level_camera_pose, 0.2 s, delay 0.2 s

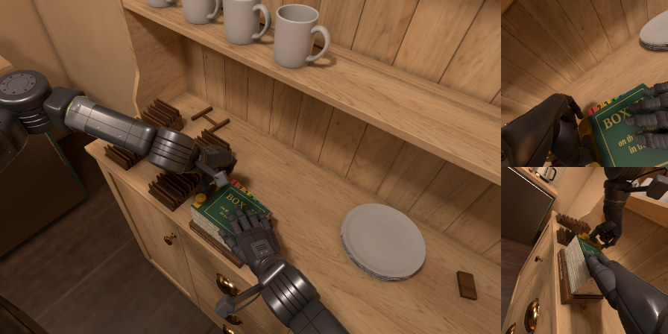R 12 661 309, -9 96 26, -34 -27 90, 30, tips 56 104 74, 27 143 97, 4 154 102, -18 145 97, -40 123 85. L -57 614 473, 0 100 0, -59 0 -81, 19, tips 16 -23 107, 17 -71 108, 7 -43 74, -10 -40 66, -21 -39 59. Base. Camera 726, 2 76 65, 100 -3 0
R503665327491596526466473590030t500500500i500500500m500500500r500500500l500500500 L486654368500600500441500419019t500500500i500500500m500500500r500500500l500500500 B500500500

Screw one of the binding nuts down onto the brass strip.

R503668327492598519466479592015i500499502m501477519 L486654368500600500524500403020t500501500
